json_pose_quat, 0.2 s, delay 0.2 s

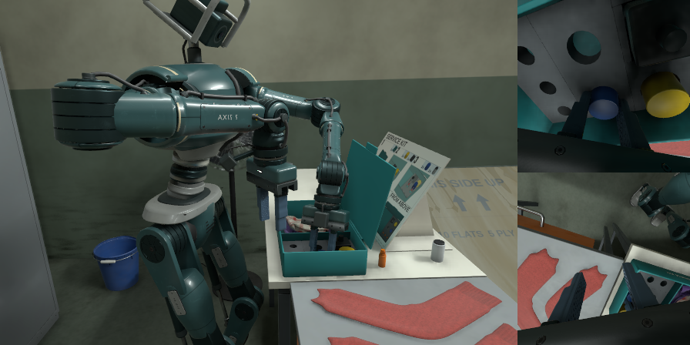R 330 -263 1024, 1 2 -100, -79 62 0, 49. L 404 -93 860, -5 -27 -96, 99 -17 0, 33. Base. Camera 523 -865 1309, -33 90 -28, 94 33 -3
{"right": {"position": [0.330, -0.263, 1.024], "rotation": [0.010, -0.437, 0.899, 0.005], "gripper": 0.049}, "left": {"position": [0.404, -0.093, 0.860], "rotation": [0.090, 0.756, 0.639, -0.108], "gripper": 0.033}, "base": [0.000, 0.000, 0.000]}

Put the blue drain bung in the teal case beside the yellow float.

{"right": {"position": [0.330, -0.263, 1.023]}, "left": {"position": [0.405, -0.091, 0.860], "rotation": [0.087, 0.757, 0.639, -0.105], "gripper": 0.048}}
